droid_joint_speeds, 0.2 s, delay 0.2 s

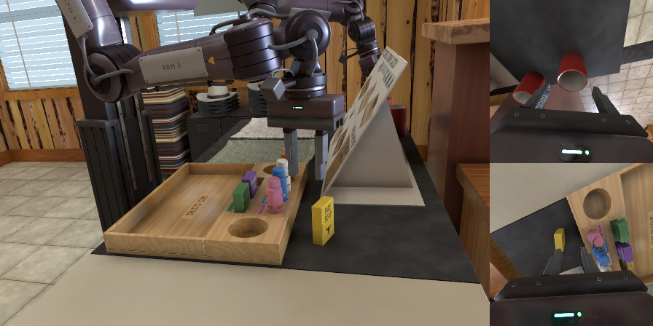R joints 11 -6 -1 87 -38 -101 -49, 492 -141 116, -1 -2 -100, -100 3 0, 37. L joints 4 56 10 57 -65 -21 40, 448 616 111, 34 -3 -94, 8 100 0, 84. Torso joints 836. Base. Camera 725 -691 341, -51 80 -33, 86 51 -9

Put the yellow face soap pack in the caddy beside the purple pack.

[0.15, 0.11, -0.08, -0.32, 0.05, 0.21, 0.03, 0.67, 0.00, 0.00, 0.00, 0.00, 0.00, 0.00, 0.00, 0.24, 0.000, 0.000, 0.000, 0.00]
